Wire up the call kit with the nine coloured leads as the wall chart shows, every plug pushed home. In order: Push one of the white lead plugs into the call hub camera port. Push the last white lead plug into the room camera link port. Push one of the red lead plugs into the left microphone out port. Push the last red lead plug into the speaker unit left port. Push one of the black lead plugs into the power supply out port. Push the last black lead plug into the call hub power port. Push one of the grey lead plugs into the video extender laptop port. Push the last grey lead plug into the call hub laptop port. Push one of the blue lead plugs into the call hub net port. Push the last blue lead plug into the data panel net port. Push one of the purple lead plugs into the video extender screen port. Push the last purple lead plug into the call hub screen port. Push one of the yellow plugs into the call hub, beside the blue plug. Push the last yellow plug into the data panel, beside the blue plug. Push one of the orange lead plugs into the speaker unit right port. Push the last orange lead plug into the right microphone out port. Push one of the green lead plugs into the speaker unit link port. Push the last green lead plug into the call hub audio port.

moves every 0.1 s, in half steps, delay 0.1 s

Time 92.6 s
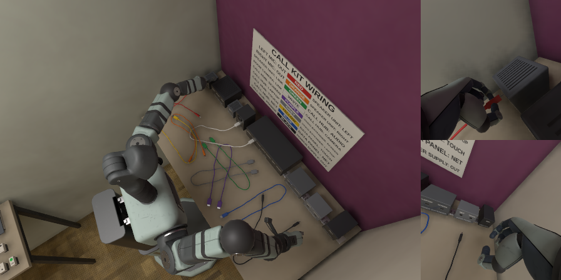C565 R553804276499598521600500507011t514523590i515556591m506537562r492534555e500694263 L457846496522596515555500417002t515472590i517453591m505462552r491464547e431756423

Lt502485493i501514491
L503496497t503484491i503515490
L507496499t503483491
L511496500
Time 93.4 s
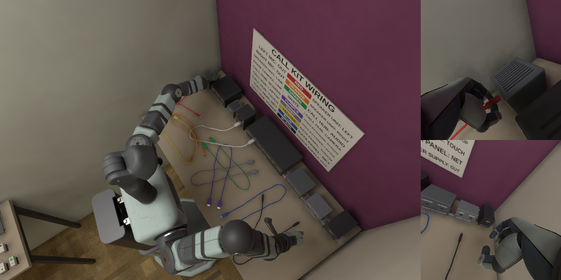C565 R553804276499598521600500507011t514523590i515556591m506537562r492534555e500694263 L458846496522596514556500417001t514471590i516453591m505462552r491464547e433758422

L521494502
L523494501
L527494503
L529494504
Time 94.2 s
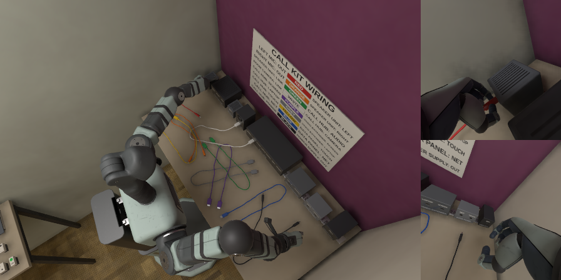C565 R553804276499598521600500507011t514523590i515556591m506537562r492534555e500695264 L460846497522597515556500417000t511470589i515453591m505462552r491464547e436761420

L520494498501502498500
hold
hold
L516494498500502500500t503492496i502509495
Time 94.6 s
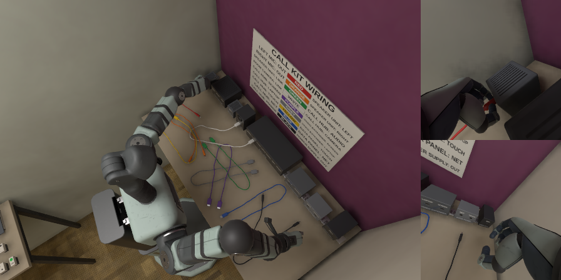C565 R553804276499598521600500507011t514523590i515556591m506537562r492534555e500695263 L461846497522596515556500417000t511470589i515452592m505462552r491464547e436761420

L512494497497502501500t500500499i500501500
L507494494497502501500t500501500i500499500
L503494493497502503500
L499496493t500502500i500501499
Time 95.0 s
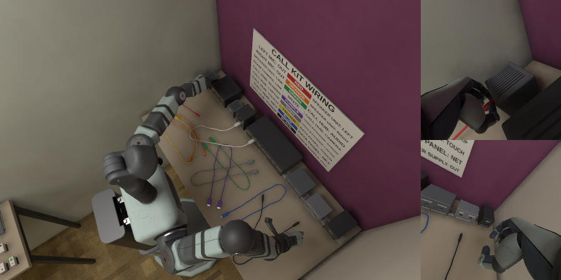C565 R553804276499598521600500506011t514523590i515556591m506537562r492534555e500695263 L462846497521597514556499417002t511470589i515449593m505462552r491464547e437760420

L499494493498502504500t500502500i500501499
L499492493498502504500t500505501i500497499
L499490493498500504500t502505501i500495498m500501504r500501504
L492480492m500501505
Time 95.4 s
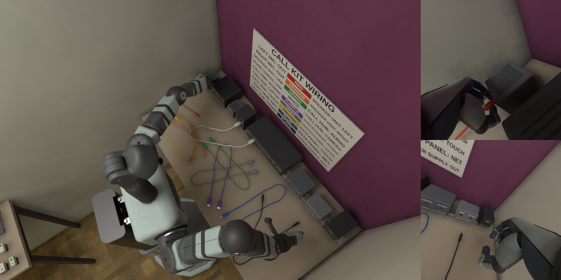C565 R553804276499598521600500507011t514523590i515556591m506537562r492534555e500694263 L461845497519598512555499417007t511474589i515447592m505462552r491464547e437760420

L485470489499500502500t503501501i500498500m500500505r500501504
L478462482502506501500t501503501i499497501m500500505r500501505
L477460473508512501500i499498501m500500505
L489468465517524501500t500503500r500501504e431454518
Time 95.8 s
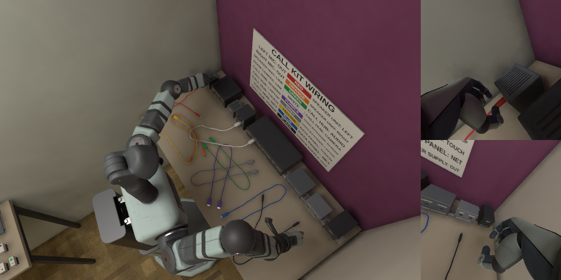C565 R553804276499598521600500507011t514523590i515556591m506537562r492534555e500694263 L458839494518598512553501415012t514477590i514443592m505463559r491466553e432752423

L504478460524538500500e433466514
L518488460526548500500m500500501e440476507
L521496457526554500500e447486505
L512500453522558499500e444486504
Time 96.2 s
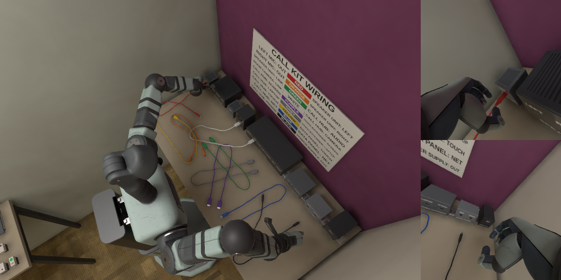C565 R553804276499598521600500507011t514523590i515556591m506537562r492534555e500694263 L460835487523595523525518405014t514479590i514442592m505463562r491466555e417743426

L501500448514560497500e435484500
L486500442503562499500e434484497
L474500439494562499500e446478494
L463504436487562501500e470474494
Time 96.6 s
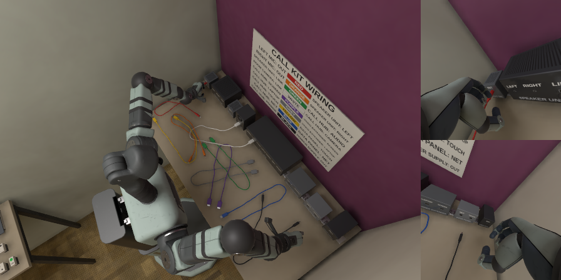C565 R553804276499598521600500507011t514523590i515556591m506537562r492534555e500694263 L460835475533593518482525405014t514479590i514442592m505463562r491466555e403740426

L453510434481560505500
L447520436479556508500
L446528439477550512500
L455526452482538512500
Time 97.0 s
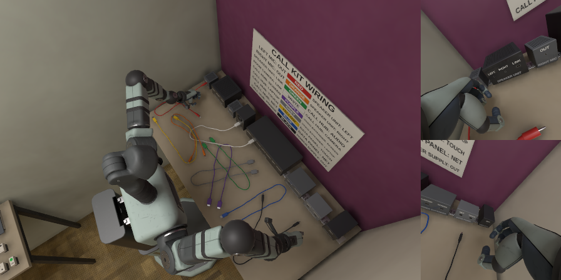C565 R553804276499598521600500507011t514523590i515556591m506537562r492534555e500694263 L450839461530595491443510419014t514479590i514442592m505463562r491466555e400735425

L471518468488524508500
L484510482492512503500
hold
hold
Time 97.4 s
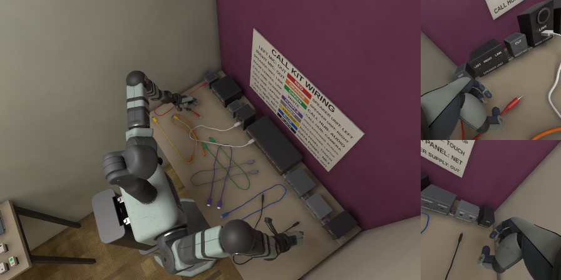C565 R553804276499598521600500507011t514523590i515556591m506537562r492534555e500694263 L444843455523595479430501428014t514479590i514442592m505463562r491466555e400736425

hold
L508512491502498501500
L517528481501496503500
L522542475499496502500
L524548475499496502500
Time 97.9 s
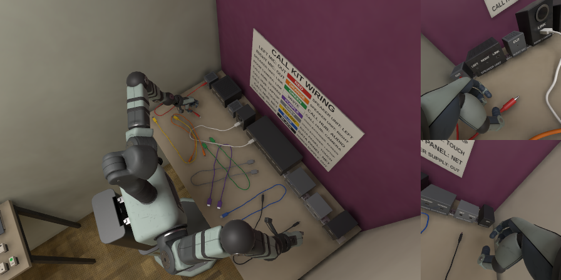C565 R553804276499598521600500507011t514523590i515556591m506537562r492534555e500694263 L446846453523595479431501427014t514479590i514442592m505463562r491466555e399738425

L513544484
L502530494
L498516499
L499508497
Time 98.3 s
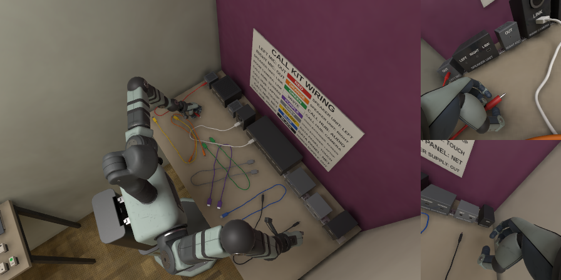C565 R553804276499598521600500507011t514523590i515556591m506537562r492534555e500694263 L449855450522595479433500426014t514479590i514442592m505463562r491466555e396748426

L497506497
Lt500500501
hold
hold
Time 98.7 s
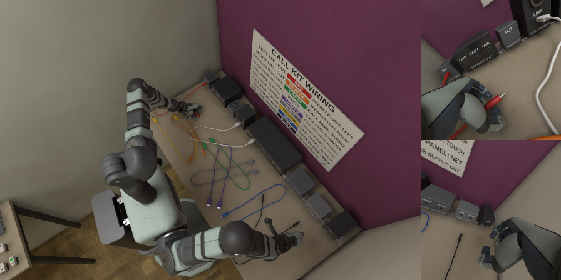C565 R553804276499598521600500507011t514523590i515556591m506537562r492534555e500695263 L449856450523595479433500426014t514479590i514443591m505463562r491466555e396749426

Lt500499501i500501501
L497504497t500496501i500504501
hold
Lt500496501i500504501
L495504496i501504501
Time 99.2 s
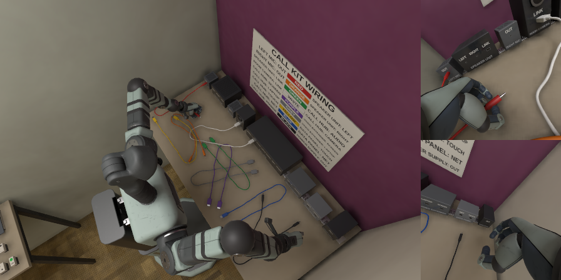C565 R553804276499598521600500507011t514523590i515556591m506537562r492534555e500695263 L450856450523595479433500426009t515477590i515446591m505463562r491466555e396749426

Lt500497501i501504501
Li501505500
Lt500497500i500505500
Li500505500
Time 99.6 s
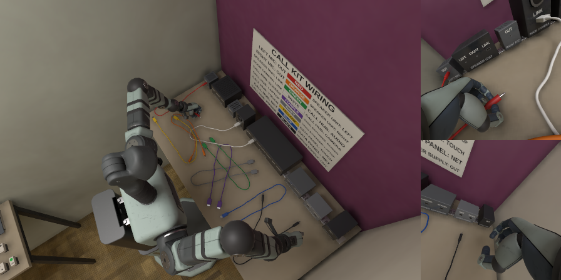C565 R553804276499598521600500507011t514523590i515556591m506537562r492534555e500695263 L449856450523595479433500426004t515474590i516451591m505463562r491466555e396748426

Lt500499499i500502499
Lt500493497i501507496m500500498r500500498
Lt501487494i502511493m500500497
Lt501489495i502509494m500500498
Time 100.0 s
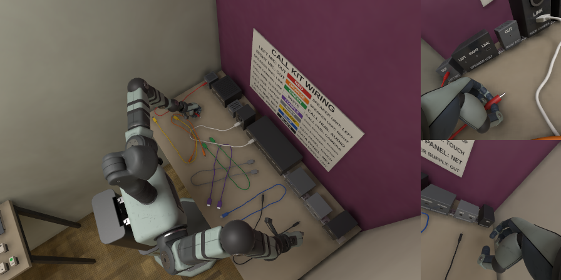C565 R553804276499598521600500507011t514523590i515556591m506537562r492534555e500694263 L450856450523595479433500426002t515473589i516453590m505463561r491466555e396749426

L497500497t500497499i500503499m500500501r500500501
L497496497t500502501i499499501m500500502
L497494497t500503501i499498501m500500502
L497492497r500500501
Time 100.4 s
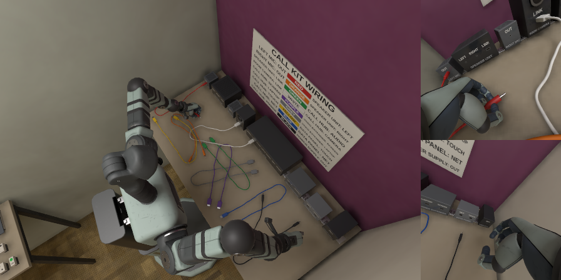C565 R553804276499598521600500507011t514523590i515556591m506537562r492534555e500694263 L449856450523595479433500426003t515474589i516452591m505463561r491466555e396748426

L499486497t500502500i500498500e494492498
L499480497t499503500i499497500e494484498
L492468503t499505500i498492500
L484456511
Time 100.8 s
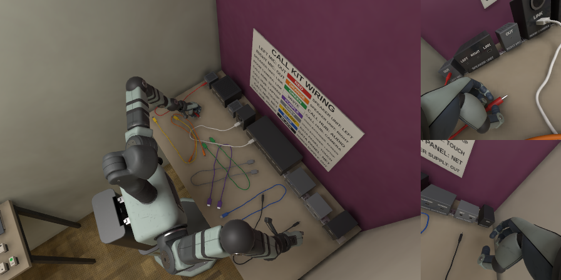C565 R553804276499598521600500507011t514523590i515556591m506537562r492534555e500694263 L449853450522595479433500426008t515477590i515449591m505463562r491466555e395746426

L477454514t499501501
L473460517t500500501
L480472511i500499500
L489486504m500500501
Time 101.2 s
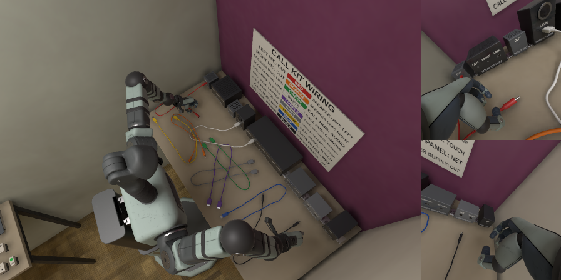C565 R553804276499598521600500507011t514523590i515556591m506537562r492534555e500694263 L444844454522595479433500426014t514479591i514443591m505463562r491466555e398737425

L496494500
hold
hold
L509510489
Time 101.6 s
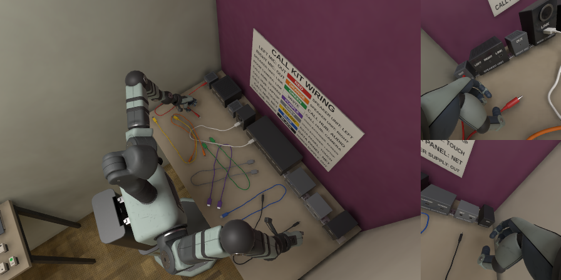C565 R553804276499598521600500507011t514523590i515556591m506537562r492534555e500694263 L444843454523595479433500426014t514479591i514443591m505463563r491466555e399735425

L522526479501504498500
L529540473501506498500
L530546472502506501500
L519542482502504501500
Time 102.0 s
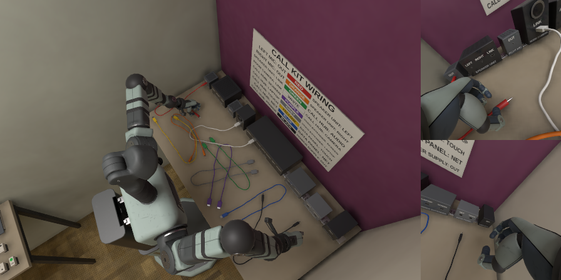C565 R553804276499598521600500507011t514523590i515556591m506537562r492534555e500694263 L449850450523595479430500428014t514479591i514443591m505463563r491466555e397741425

L505532493
L496518500
L492508503
L489506504
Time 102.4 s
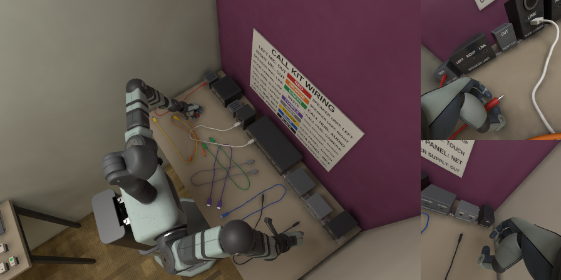C565 R553804276499598521600500507011t514523590i515556591m506537562r492534555e500694263 L450856449522595479429501429013t516479590i514443591m505463563r491466555e394749425

L489506506t498500501
L489506504t497500501i500499501
Lt496500501
Lt495500501i499498502
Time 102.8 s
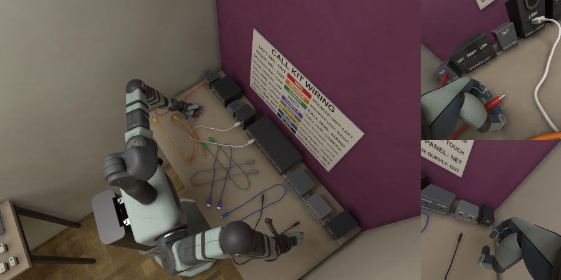C565 R553804276499598521600500507011t514523590i515556591m506537562r492534555e500695263 L450856450522595479429501429013t517479590i515443591m505463563r491466555e394750425

hold
Lt495501502
L491506500t498497501i500502501
Lt499496501i500504501
hold
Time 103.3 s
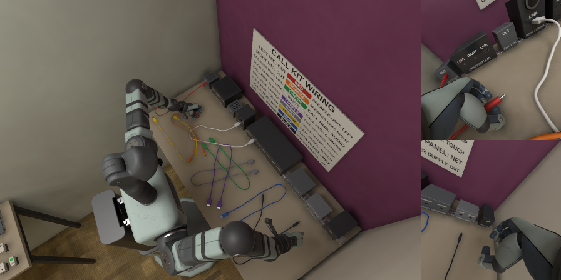C565 R553804276499598521600500507011t514523590i515556591m506537562r492534555e500695263 L450856450523595479429501429012t515478590i514444591m505463563r491466555e394750425

Lt499496500i500504500
Li501504501
Li501504501
Lt499498501i501504501
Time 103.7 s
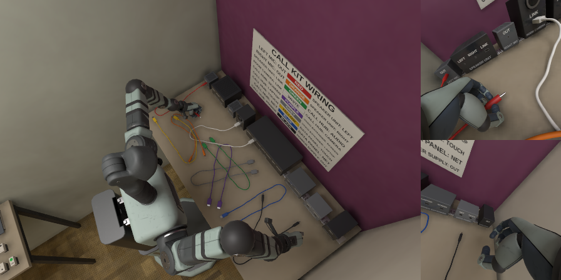C565 R553804276499598521600500507011t514523590i515556591m506537562r492534555e500695263 L450856451522595479430501429005t516474590i515449591m505463563r491466555e394750425

Lt499501501i500504501
Lt499502501i500500501
Lt499496498i500504497m500500499r500500499
Lt500489495i501509494m500500497r500500497
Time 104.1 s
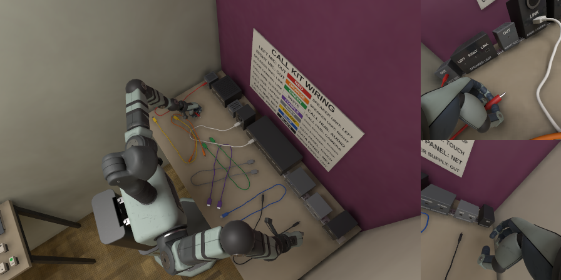C565 R553804276499598521600500507011t514523590i515556591m506537562r492534555e500695263 L450856451523595479430501429004t516474590i516452591m505463563r491466555e394750425

Lt501485493i503513492
Li502511494m500500497
Lt501486495i503512494m500500497r500500498
Lr500500498
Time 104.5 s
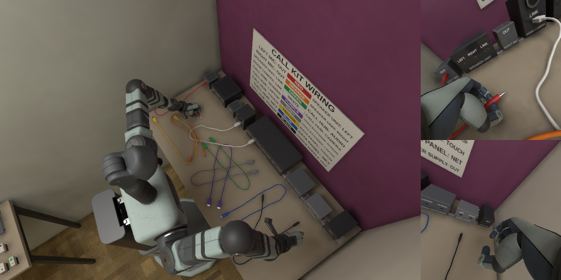C565 R553804276499598521600500507011t514523590i515556591m506537562r492534555e500694263 L449856450522595479430501429001t516472588i516453589m505463559r491466553e394750425

Lm500500497r500500498
Lr500500498
hold
Lt501487494m500500498r500499498
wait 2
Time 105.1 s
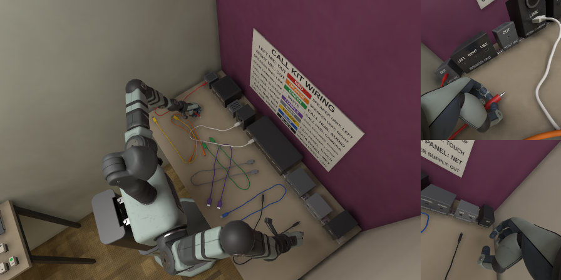C565 R553804276499598521600500507011t514523590i515556591m506537562r492534555e500695263 L449856450522595479429501429001t516471589i516453590m505463555r491466549e394750425

L494502498t500493497i501507497e494502499
L494498498t500500501i500501500m500500501r500501501
Lt500501500i500499500
L497494497
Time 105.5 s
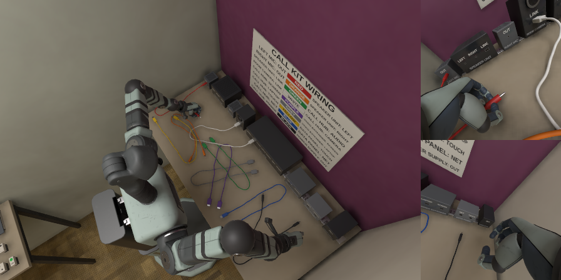C565 R553804276499598521600500507011t514523590i515556591m506537562r492534555e500695263 L449856451522595479430501429002t516473589i516453591m505463555r491466549e393750425

L497488497t500501499
L499480497i500499500
L492466503t499505501i499495499
L484454511t499508501i499490500m500500503r500500503
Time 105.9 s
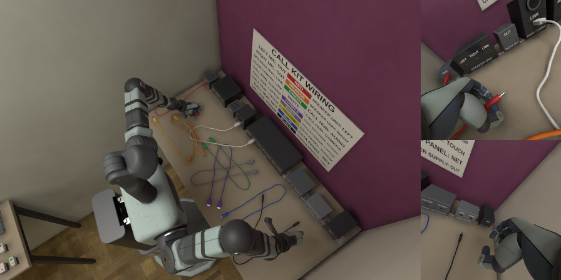C565 R553804276499598521600500507011t514523590i515556591m506537562r492534555e500694263 L449853451522595479430501429005t516474589i515451591m505463555r491466549e393748425

L478452516m500500505r500500504
L474460519t499502501i499495501m500500505r500500505
L481472514t499499501m500500504
L489486506
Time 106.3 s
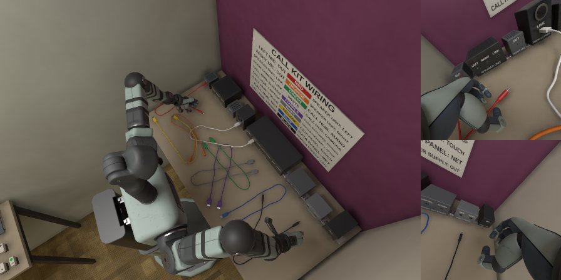C565 R553804276499598521600500507011t514523590i515556591m506537562r492534555e500694263 L444844455522595479430501429016t515481590i514442591m505463560r491466554e397738425

L496494500
Lm500500501
hold
hold
L515508496500494500500e491512500
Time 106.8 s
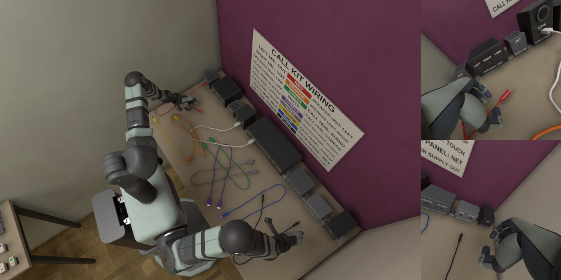C565 R553804276499598521600500507011t514523590i515556591m506537562r492534555e500694263 L444843455522595479430500429014t514479591i514442591m505463562r491466555e397737425

L534520493500486500500
L549530488500482500500
L555534489499480502500e504546506
L543534492499482502500e523540508
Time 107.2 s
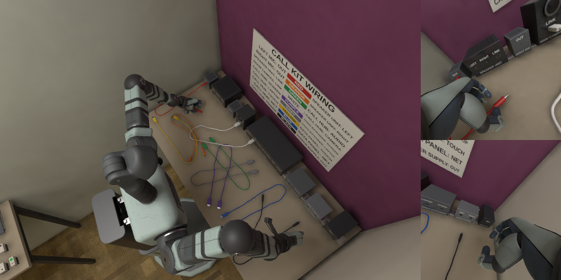C565 R553804276499598521600500507011t514523590i515556591m506537562r492534555e500694263 L452849454524595481437500422014t514479591i514442591m505463562r491466555e395742425

Re501500503 L524536495500488500500e534532506
L510528498
L501516498
L490506502
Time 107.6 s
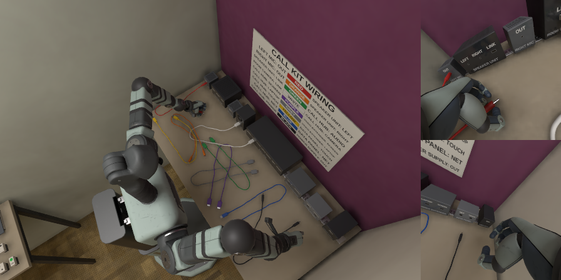C565 R553804276499598521600500507011t514523590i515556591m506537562r492534555e500694263 L457856454525595482443499418014t514479590i514442591m505463562r491466555e401749426

L482506507i500500501
L480506511
L481506509t498500501
L485506504
